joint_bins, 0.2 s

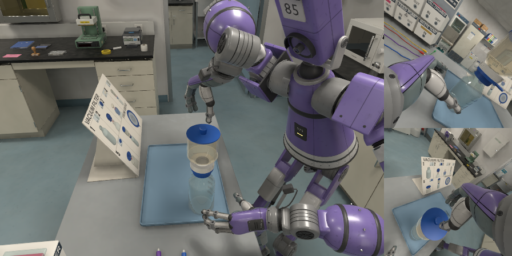R joints 162 5 -117 79 -59 115 -34, 464 -56 363, -1 0 -100, 0 -100 0, 54, tips 14 13 125, 24 82 126, 7 82 125, -10 40 66. L joints 46 56 -44 119 65 -16 65, 465 58 108, 0 -94 -34, -100 0 0, 96, tips 15 12 123, 21 -106 124, 4 -106 125, -13 -107 121. Torso joints 437. Base. Camera 819 422 712, -47 -69 -56, -82 57 0

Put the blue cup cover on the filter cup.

138 147 122 145 125 127 121 159 128 128 128 128 128 128 128 128 128 128 128 128 128 129 127 128 130 129 127 255 128 128 128 128 128 128 128 128 128 128 128 128 128 128 128 128
